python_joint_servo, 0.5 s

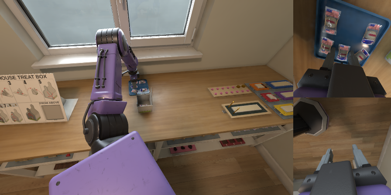R joints 126 76 71 126 -33 -121 21, 390 -286 218, 0 0 -100, 94 -34 0, 60. L joints 143 46 -38 79 7 -51 -57, 356 671 29, 0 0 -100, -32 -95 0, 40. Torso joints 669. Base. Head 58 49. Camera 92 66 622, 35 56 -75, 84 -54 0
right.servo_j([2.199, 1.322, 1.231, 2.201, -0.569, -2.109, 0.369])
right.gripper.move(0.060)
left.servo_j([2.488, 0.811, -0.659, 1.386, 0.120, -0.898, -0.998])
left.gripper.move(0.040)
torso.move(0.669)
base.move(0.000, 0.000, 0.000)
head.move(1.006, 0.852)

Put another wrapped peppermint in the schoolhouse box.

left.servo_j([2.468, 0.823, -0.647, 1.379, 0.114, -0.885, -1.002])
left.gripper.move(0.000)
